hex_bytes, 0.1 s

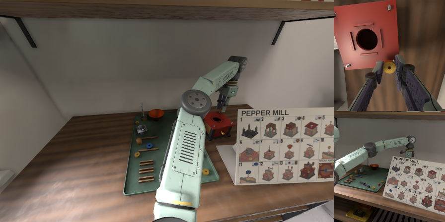R 329 361 560, 0 100 -1, -14 1 99, 23. Base. Camera 494, 0 57 82, 100 0 0

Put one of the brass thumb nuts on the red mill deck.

7D58108057FF7FC7C4D9A800800800
